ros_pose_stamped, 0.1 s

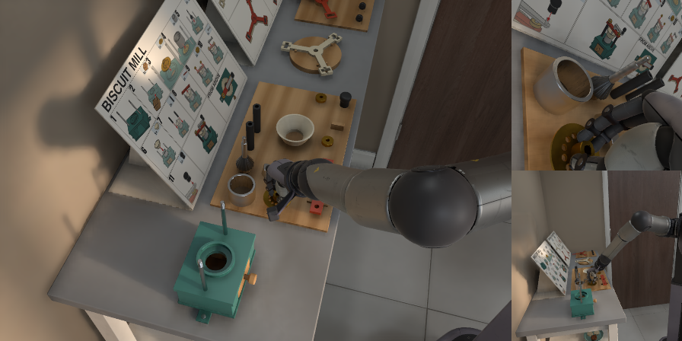R 322 -513 52, 0 -7 -100, -7 -99 7, 10, tips 13 27 104, 20 49 106, 5 50 105, -8 36 47. Base. Camera 668 -31 893, -32 -52 -79, -85 53 -1
pose: {position: {x: 0.3223, y: -0.5127, z: 0.0522}, orientation: {x: 0.999, y: -0.036, z: -0.001, w: 0.035}}
gripper: {position: 0.0098}
thumb: {thumb_x: 0.0131, thumb_y: 0.0271, thumb_z: 0.1044}
index: {index_x: 0.0205, index_y: 0.0486, index_z: 0.1055}
middle: {middle_x: 0.0053, middle_y: 0.0505, middle_z: 0.1054}
ring: {ring_x: -0.0084, ring_y: 0.0359, ring_z: 0.0467}
base: {forward: 0.0000, left: 0.0000, turn_left: 0.000}

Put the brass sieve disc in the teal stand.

pose: {position: {x: 0.3439, y: -0.4782, z: 0.1037}, orientation: {x: 0.998, y: 0.047, z: -0.003, w: 0.035}}
gripper: {position: 0.0000}
thumb: {thumb_x: 0.0140, thumb_y: 0.0403, thumb_z: 0.1001}
index: {index_x: 0.0190, index_y: 0.0423, index_z: 0.1034}
middle: {middle_x: 0.0052, middle_y: 0.0438, middle_z: 0.1025}
ring: {ring_x: -0.0083, ring_y: 0.0360, ring_z: 0.0465}
base: {forward: 0.0000, left: -0.0001, turn_left: 0.000}
